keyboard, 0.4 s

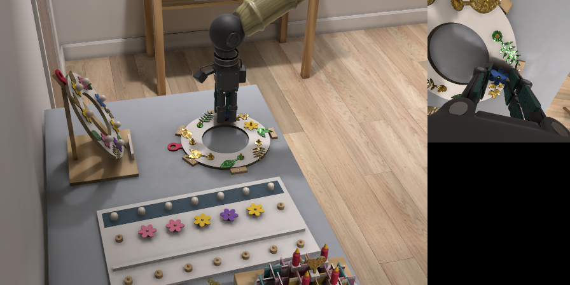R 38 927 1311, 0 100 1, -12 -1 99, 34. Camera 961, 1 62 79, 100 -1 0

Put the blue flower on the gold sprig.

> f3 x4
